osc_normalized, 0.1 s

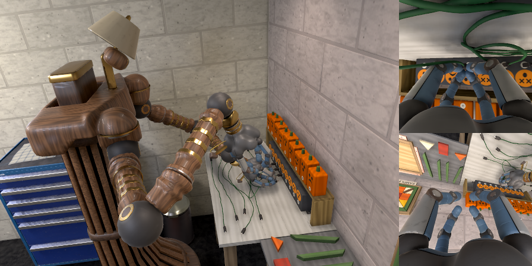R 571 -353 411, 42 11 -90, 44 84 31, 35, tips 0 -28 179, 27 0 178, 0 27 178, -27 0 178. L 751 19 50, 81 -13 -58, -29 76 -58, 4, tips 0 15 176, 16 -5 176, 2 -8 172, -8 3 172. Base. Camera 364 -1204 986, 2 90 -44, 99 -7 -10

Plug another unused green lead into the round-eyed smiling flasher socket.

[0.000, 0.000, 0.000, 0.000, 0.000, 0.000, 0.64, 0.000, 0.000, 0.000, 0.000, 0.000, 0.000, 0.000, 0.000, 0.000, 0.000, 0.000, 0.000, 0.041, 0.002, -0.018, 0.000, 0.000, 0.000, 1.00, 0.000, 0.000, 0.000, 0.000, 0.000, 0.000, 0.000, 0.000, 0.000, 0.000, 0.000, 0.000, 0.000, 0.000, 0.000]
